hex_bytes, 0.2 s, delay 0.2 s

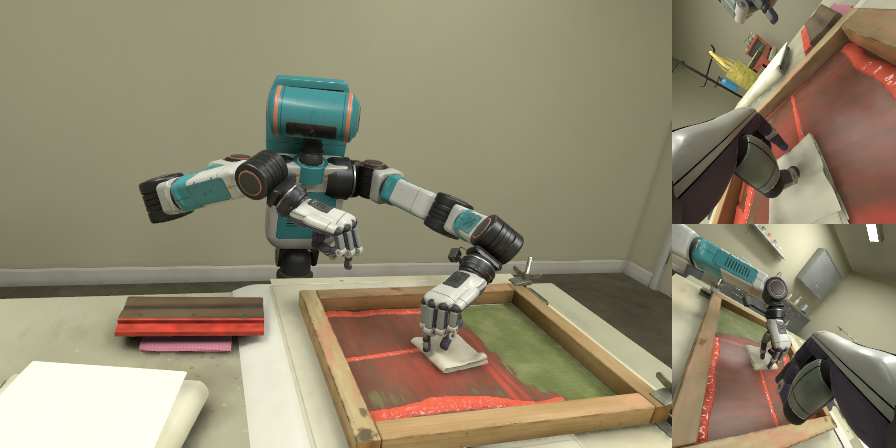R 55 367 815, 34 94 -10, 89 -35 -28, 0, tips 21 45 80, 18 50 119, 6 37 87, -9 31 78, -20 32 71. L 226 477 759, -3 96 -26, 84 16 52, 11, tips 15 -26 122, 15 -69 123, 6 -36 87, -9 -32 78, -18 -32 70. Camera 504, 3 34 94, 100 -10 0

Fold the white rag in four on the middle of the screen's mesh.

8017F77FC8007FF801FFF8008008008008008008008008008008008008008008008037D3806800800801C74800800800800800800800800800800800800800800800
